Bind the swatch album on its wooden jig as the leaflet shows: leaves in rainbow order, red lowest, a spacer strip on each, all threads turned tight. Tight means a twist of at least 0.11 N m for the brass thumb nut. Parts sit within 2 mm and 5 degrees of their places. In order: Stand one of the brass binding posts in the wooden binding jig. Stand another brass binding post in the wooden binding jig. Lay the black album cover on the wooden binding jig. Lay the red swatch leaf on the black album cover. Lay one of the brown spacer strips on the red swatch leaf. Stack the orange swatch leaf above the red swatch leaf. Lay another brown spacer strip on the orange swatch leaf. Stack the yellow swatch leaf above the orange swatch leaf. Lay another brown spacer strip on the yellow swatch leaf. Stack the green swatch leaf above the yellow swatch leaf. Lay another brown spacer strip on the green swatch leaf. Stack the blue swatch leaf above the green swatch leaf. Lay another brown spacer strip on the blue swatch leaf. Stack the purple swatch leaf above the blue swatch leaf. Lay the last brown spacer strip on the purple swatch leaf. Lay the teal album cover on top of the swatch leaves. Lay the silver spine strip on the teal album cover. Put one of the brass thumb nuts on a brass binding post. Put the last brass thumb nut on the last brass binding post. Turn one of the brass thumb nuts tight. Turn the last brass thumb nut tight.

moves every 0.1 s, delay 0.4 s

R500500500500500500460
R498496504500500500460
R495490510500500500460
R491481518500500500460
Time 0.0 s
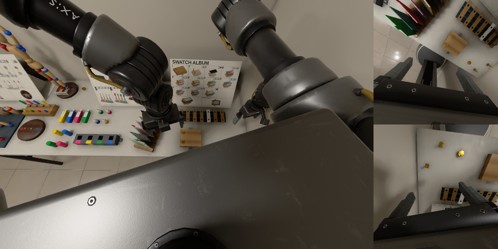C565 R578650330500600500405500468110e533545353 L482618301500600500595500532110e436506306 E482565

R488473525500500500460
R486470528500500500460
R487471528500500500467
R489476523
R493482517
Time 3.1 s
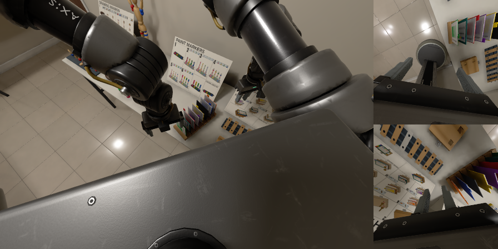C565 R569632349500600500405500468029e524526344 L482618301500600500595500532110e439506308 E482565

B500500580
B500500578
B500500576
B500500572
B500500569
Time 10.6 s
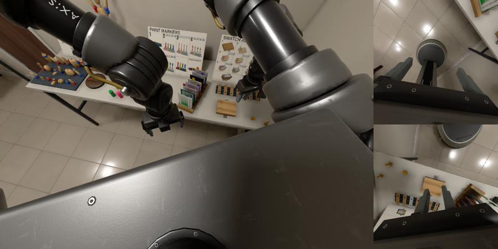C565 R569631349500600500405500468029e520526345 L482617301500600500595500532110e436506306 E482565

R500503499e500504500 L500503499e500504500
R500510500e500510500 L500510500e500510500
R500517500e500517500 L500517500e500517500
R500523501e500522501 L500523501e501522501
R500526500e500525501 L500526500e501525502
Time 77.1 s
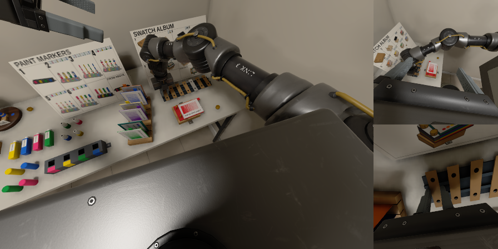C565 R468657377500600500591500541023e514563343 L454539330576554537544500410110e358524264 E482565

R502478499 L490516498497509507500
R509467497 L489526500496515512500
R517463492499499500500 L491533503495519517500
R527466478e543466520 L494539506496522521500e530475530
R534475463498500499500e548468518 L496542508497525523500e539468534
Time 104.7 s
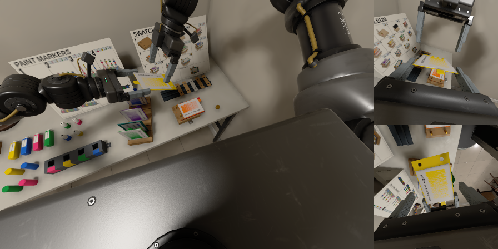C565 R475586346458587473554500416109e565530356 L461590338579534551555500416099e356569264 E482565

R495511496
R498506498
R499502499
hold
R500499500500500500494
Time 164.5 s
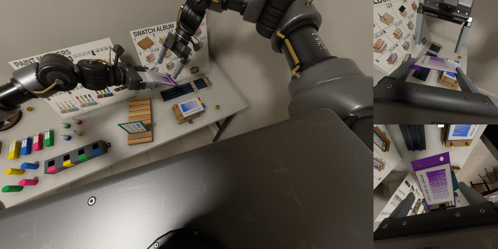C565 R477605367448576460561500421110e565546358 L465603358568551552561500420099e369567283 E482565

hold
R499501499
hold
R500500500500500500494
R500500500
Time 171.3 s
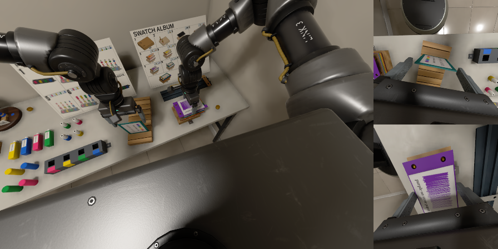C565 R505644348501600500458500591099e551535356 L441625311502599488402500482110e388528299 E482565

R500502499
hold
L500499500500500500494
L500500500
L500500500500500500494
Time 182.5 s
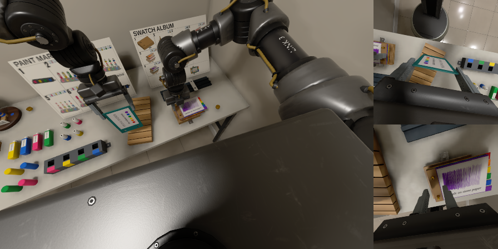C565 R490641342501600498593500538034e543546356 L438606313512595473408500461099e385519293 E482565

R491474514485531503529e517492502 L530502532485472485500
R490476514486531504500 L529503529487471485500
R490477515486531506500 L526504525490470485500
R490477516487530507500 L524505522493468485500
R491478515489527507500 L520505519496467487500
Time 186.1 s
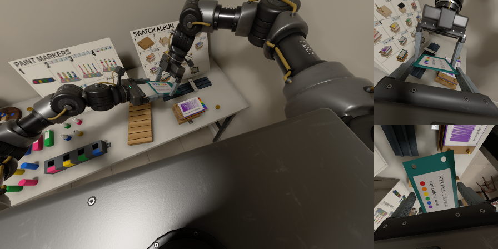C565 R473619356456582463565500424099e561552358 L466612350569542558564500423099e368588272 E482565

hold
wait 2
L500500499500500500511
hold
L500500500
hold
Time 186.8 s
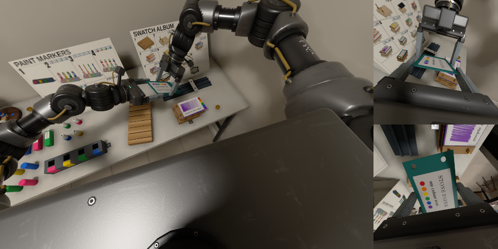C565 R473619356456582463565500424099e561552358 L466612350569542558564500423099e368588272 E482565

hold
hold
L497497497
L491494491
R501499499500497500500 L485486487
R503499498501492499500 L483476486
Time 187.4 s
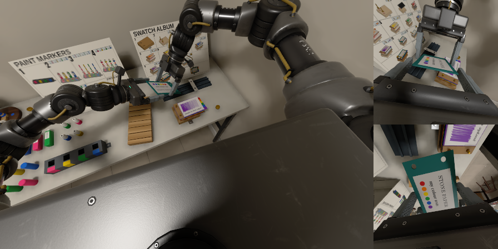C565 R473619356456582463565500424099e561552358 L466612350569542558564500423110e368588272 E482565

R505499498502485499500 L487463489
R507500497502478498500 L493450495501499500500e489465504
R510500496503472497500 L497443500501498499500e493460510
R513500495505468497500 L497439502501498498500
R514501496506466497500e460471491 L491444504503494496500
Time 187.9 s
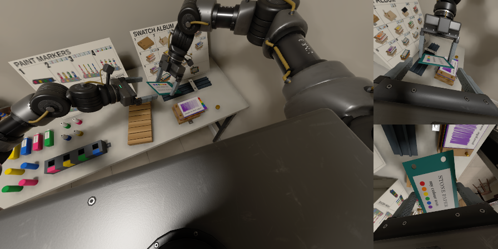C565 R474619356460582460571500429099e560551358 L460604345569542558564500424110e363584267 E482565

R514502496507465498500 L483451509507487493500
R513503496508465498500 L474475514510480491500
R513505497508466499500 L468507519513475491500
R513506498507465500500 L466525522512473492500
R513507498507465501500 L468526521509474495500
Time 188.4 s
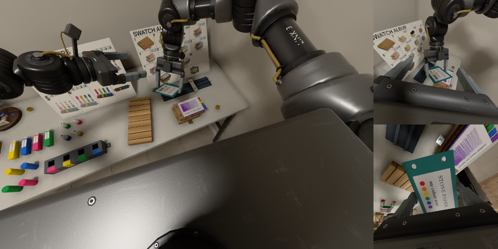C565 R480620354488587452597501477099e542539355 L456575345566537565570500429110e359565270 E482565

R513508498507465503500 L474517517506477497500
R513509498507466504500 L482508511504483499500
R513510498507466505500 L490502507502489500500
R512512498506466505500e505496501
R511513498505465506500e509498503
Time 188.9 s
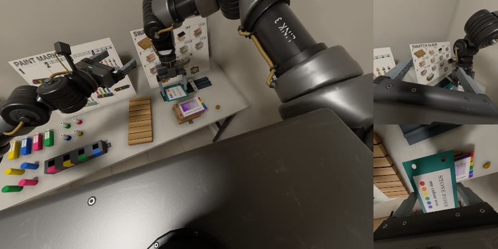C565 R488623352515593466591500540099e529529349 L441579355534515593594500465110e360584260 E482565

R511514498504466507500e515503506
R512513498504466507500e518503507 L500500500
R513514496503466508500e519504507
R513514496501466508500e526509510
R513515496500466508500e528512510
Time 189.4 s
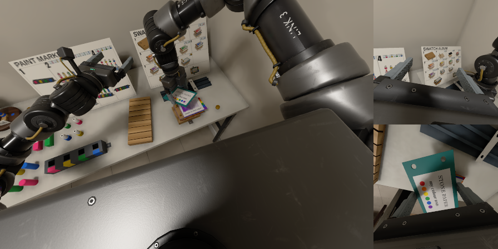C565 R494629352520597489549500587099e530525348 L437580358522513597598500478110e365594260 E482565

R513515496499468508500e527508508
R513513496499472507500e524507506
R511509496499479505500e526513507
R509509497499485503500e521515506
R506507498499491502500
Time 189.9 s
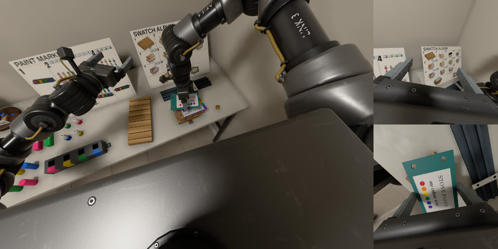C565 R500637350508600501487500599099e541529353 L436580358522513597598500478110e365594260 E482565

hold
hold
hold
hold
R500502501500499500500
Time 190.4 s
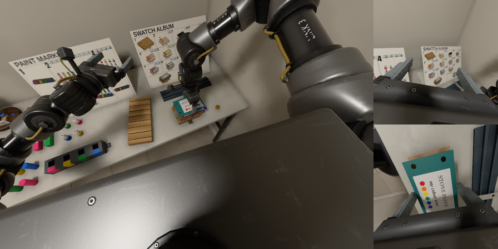C565 R505642348501600500458500591099e552534356 L436580358522513597598500478110e364594260 E482565

R499504501
R499504500
R500504500
R500505500
R500506499e500511501
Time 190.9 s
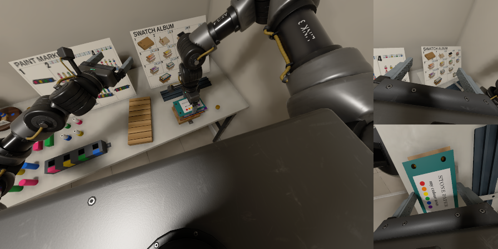C565 R505643348501600500457500590099e552535356 L436580358522513597598500478110e365594260 E482565

R500507499e503513502
R501507500e504512502
Re502508500 Le499498500
hold
hold
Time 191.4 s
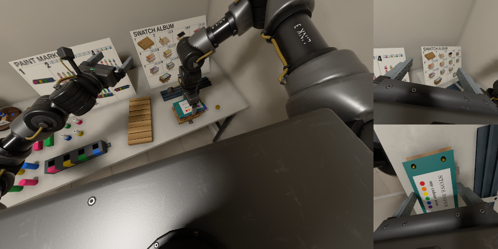C565 R505645348501600500457500590099e552537357 L436580358522513597598500478110e365594260 E482565

hold
L500500500
R500500500500500499511
hold
R500500500500500500500
hold
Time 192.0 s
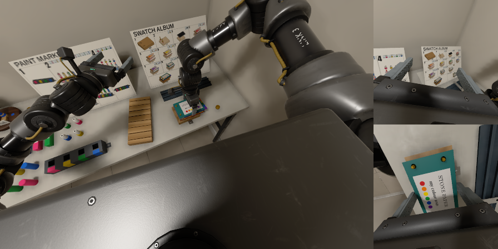C565 R505647348501600500457500590099e553541357 L436580358522513597598500478110e364594260 E482565

hold
hold
R500489500
R501480503500503500500
R503482516501513498500
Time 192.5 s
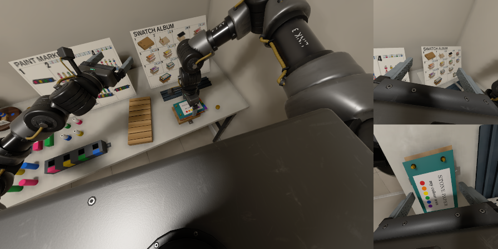C565 R505647348501600500457500590110e553541357 L436580358522513597598500478110e364594260 E482565

R506490530501524497460
R505492541501532496460
R502491545500536496460
R499491543500536497460
R498492541500536498460
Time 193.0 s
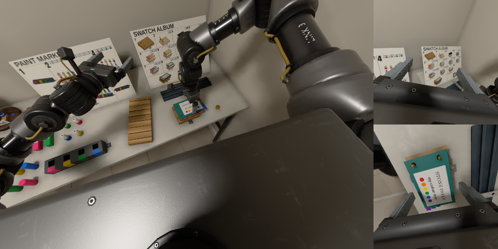C565 R505641351502600501465500594110e554537357 L436580358522513597598500478110e364594260 E482565

R498497538501536499460
R500502536501537501472
R503509534502537502500
R505514532503536502500
R509519528504532502500
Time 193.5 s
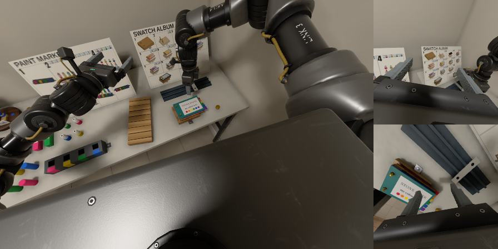C565 R506637373508600497528501596064e551538356 L436580358522513597598500478110e364594260 E482565

R511521523504527502500
R509521516504519502500
R506517510503511502500
R504510505502505501500
hold
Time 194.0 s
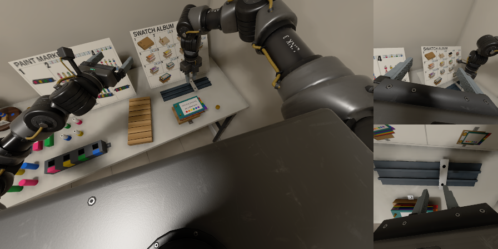C565 R508642391503600496581500559036e549548357 L436580358522513597598500478110e364594260 E482565

hold
hold
R500500500
R500502500
R500509500
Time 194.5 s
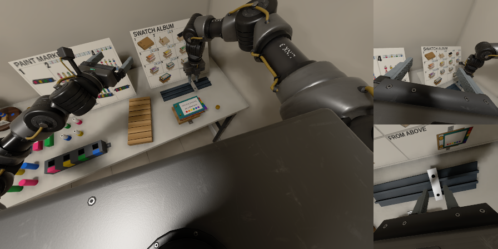C565 R510649396500600500591500541036e551554357 L436580358522513597598500478110e364594260 E482565

R500517499
R501518499
R501515500
R500508500
hold
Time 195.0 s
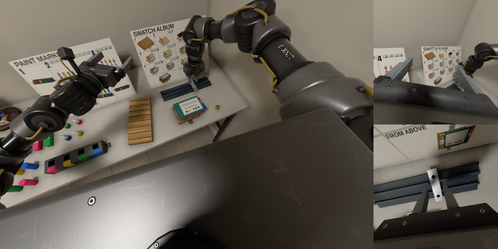C565 R510651396500600500591500541036e551555357 L436580358522513597598500478110e364594260 E482565

hold
R500499500500500500494
hold
hold
R500500500500500500494
hold
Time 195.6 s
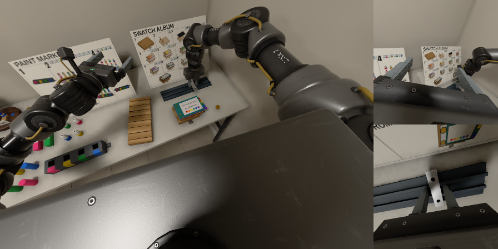C565 R511657396500600500591500541036e549559357 L436580358522513597598500478110e364594260 E482565

R500500500500500500494
hold
R500500500500500500494
hold
hold
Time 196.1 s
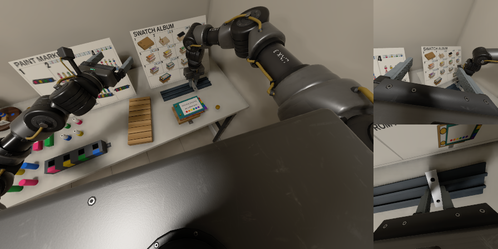C565 R511657396500600500591500541024e549559356 L436580358522513597598500478110e364594260 E482565

R500489500
R499478499
R493466493499500499500
R486461484498500499500
R478463468498500499500e501472501
R474472454e502476500
R474483444e499479499
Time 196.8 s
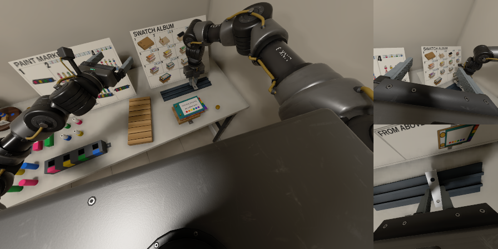C565 R510652396500600500591500541023e550556357 L436580358522513597598500478110e364594260 E482565

R477493440e497487499
R480502438
R483508439500499501500
R485512445
R488512452500500501500
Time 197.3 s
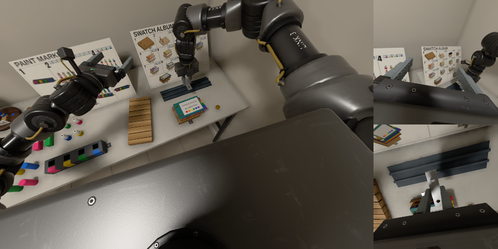C565 R500636377501600499591499541023e551543357 L436580358522513597598500478110e364594260 E482565

R492510464500500500500
R495508477
R498504489
hold
R500500500
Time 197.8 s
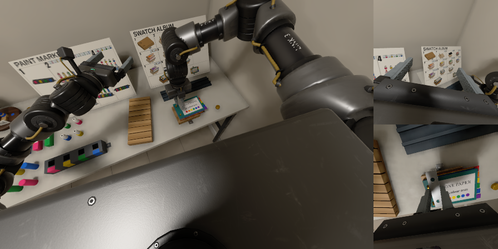C565 R491640348500600500591500542023e546546356 L436580358522513597598500478110e364594260 E482565

hold
hold
R500502500
R500504500
R500505500
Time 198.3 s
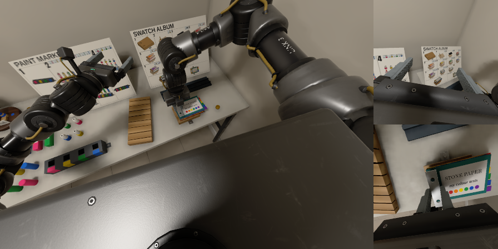C565 R490642341500600500591500542023e543548356 L436580358522513597598500478110e364594260 E482565

R500505500
R500506500
R500506500
R500505500
R500503500
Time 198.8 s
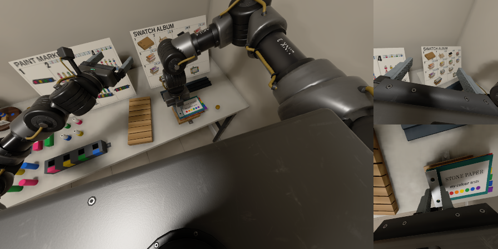C565 R490643341500600500591500542023e543550356 L436580358522513597598500478110e364594260 E482565

hold
hold
hold
E508496
E532484
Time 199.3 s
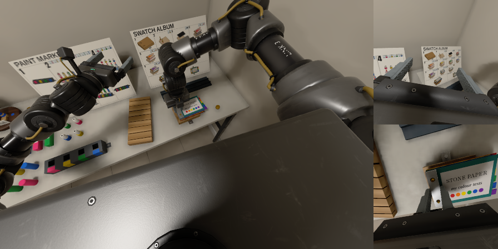C565 R490646341500600500591500542023e543552356 L436580358522513597598500478110e364594260 E482565

E564467
R500500500 E594451
E610443
E606445
E583457
E550474
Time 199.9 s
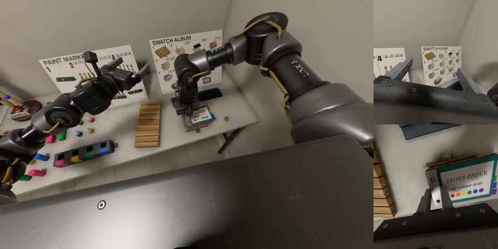C560 R507647341500600500596500527023e561553347 L457581366537513592593500462110e370595281 E492560

hold
hold
hold
hold
hold
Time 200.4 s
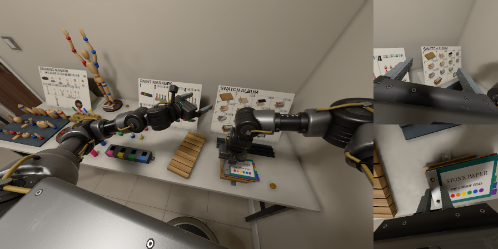C546 R553651325500600500598500481023e604556306 L519584370574513566566500425110e403598332 E518546

hold
R500500500500500500511 L498492499500501500500
L495484499500503500500
L490478501500505500500
R500499499 L487476503499506500500
R500492499 L487479503499506501500
R500482500 L491485503500504501500
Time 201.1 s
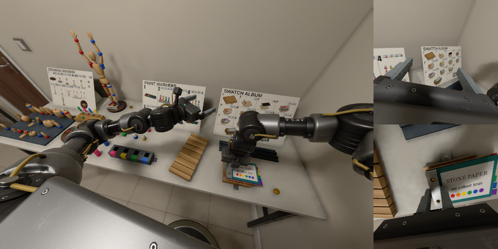C546 R554651324500600500598500480023e605556304 L521583369576513564565500424110e404597334 E519546

R499471500e501472499 L495492502500502500500
R498462499500499500500e496458499 L499497500500501500500
R495455496500498500500e495455497
R492451495500498500500e493453495
R493456494e494454492
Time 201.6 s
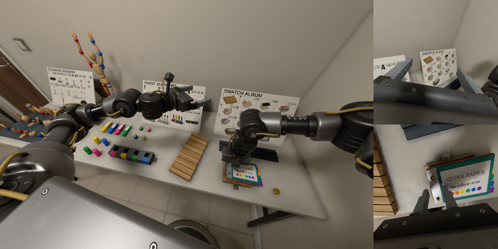C546 R554648324500600500598500480034e606554304 L515573370581513557558500419110e396581337 E519546

R496462496500499500500
R500473499500500500500
R504482502500501500500
R504492501
R502498500
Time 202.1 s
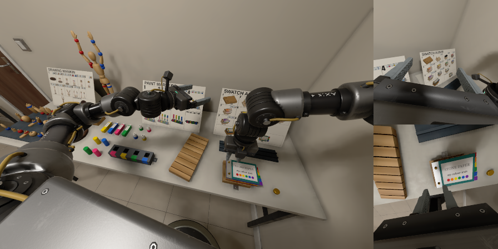C546 R552625323500600500598500482034e603530302 L515572371581513557557500418110e395581337 E519546

hold
hold
B501500500
L500500500 B507500500
B518500500
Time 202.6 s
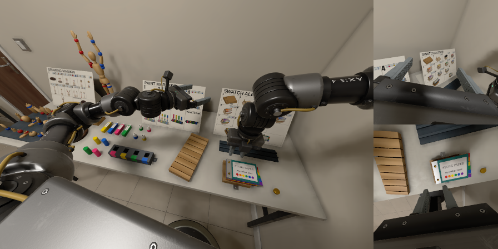C546 R552616322500600501598500482034e604524299 L515572371581513557557500418110e395581337 E519546

B530500500
R501502504500500500500 B541500500
B551500500
B557500500
B561500501
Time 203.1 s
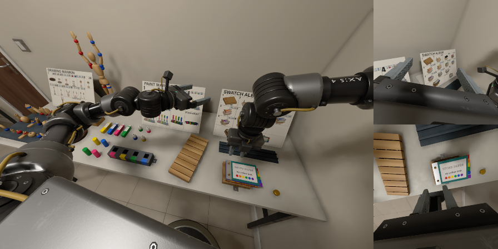C546 R552616323500600501598500482034e605524301 L515572371581513557557500418110e396581338 E519546

B563500501
B562500500
B558500500
B550500500
B542500500
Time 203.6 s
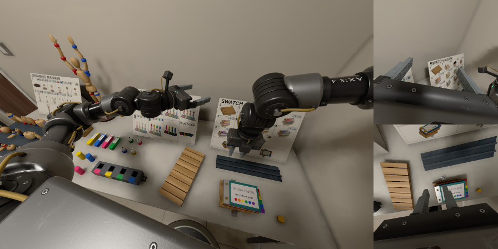C546 R552616322500600501598500482034e604524299 L515572371581513557557500418110e395581337 E519546

B530500500
B518500500
hold
hold
B500500500
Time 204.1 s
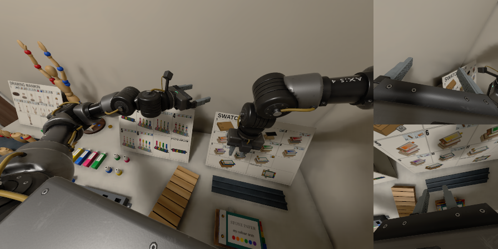C546 R552617322500600501598500482034e604524298 L515573370581514557557500418110e395580335 E519546

E488502
E461504
E429507
E406509
E402509
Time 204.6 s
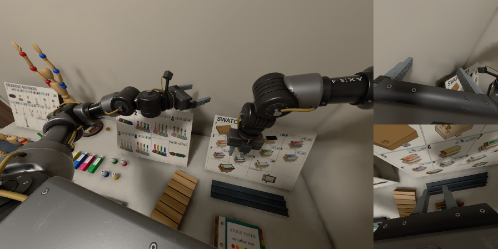C546 R552616323500600501598500482034e604524300 L515572371581513557557500418110e395581337 E519546

E417508
E448505
hold
hold
hold
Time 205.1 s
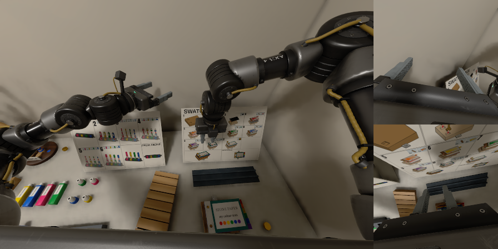C548 R518616334500600501599500517034e575523331 L467572367557513581582500443110e366580293 E499548

hold
hold
hold
L491503496499499500460
L481507490498498501460
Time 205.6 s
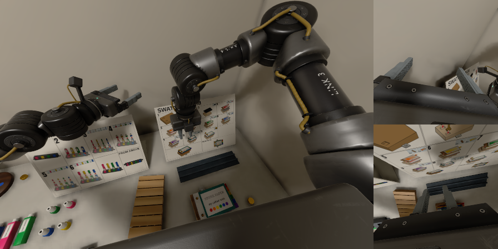C549 R500615336500600501594500534034e556523342 L443572358541513590591500459110e358580268 E488549

L468512484497496502460
L457516480495495502500
L447518478493494503460
L442516477492493503461
L440513476490492503500
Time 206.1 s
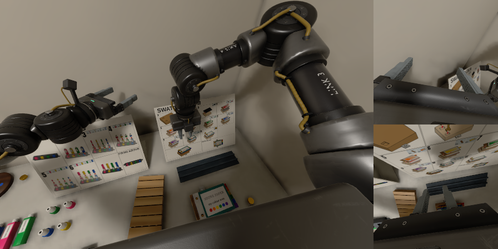C549 R500615336500600501594500534034e556523342 L438574355539515591592500461103e355579264 E488549

L439510476489491503500
L438507475488490503500
L439505473487489503500
L439505471487488503500
L439505470487487502500
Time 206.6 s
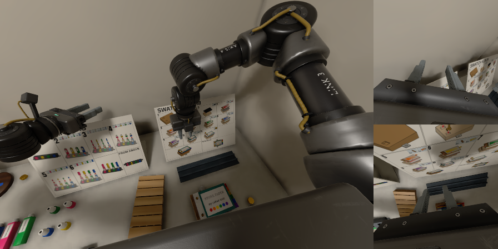C549 R500615336500600501594500534034e556523342 L408582343526531592596500473044e345569238 E488549

L441507468487486501500
L441509466488485501500
L444513464488484500500
L445517463488483499500e506488472
L445522462489482499500e506492476
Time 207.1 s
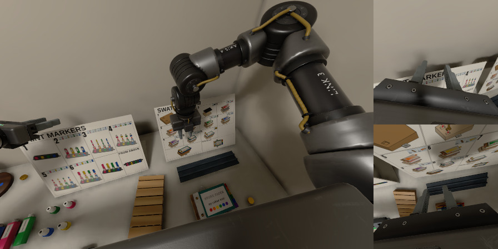C549 R500615336500600501594500534034e556523343 L376585327505552585600500494043e344554214 E488549

L448524463490481498500e506492480
L449529463491480497500e505493486
L450533464491479497500e504493490
L451536466492478497500e501498498
L453539469492476496500e498503505
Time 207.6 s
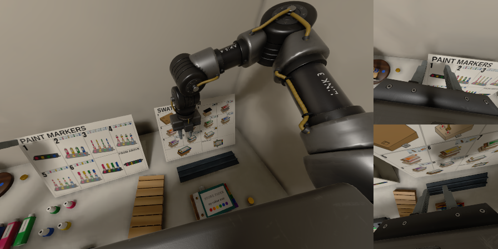C549 R500616336500600501594500534034e556523343 L346594307482568571597500525043e347547198 E488549

L455543474493474495500
L457547480493473495500
L458551489494471494500
L461553500494470493500
L469551517495469492500
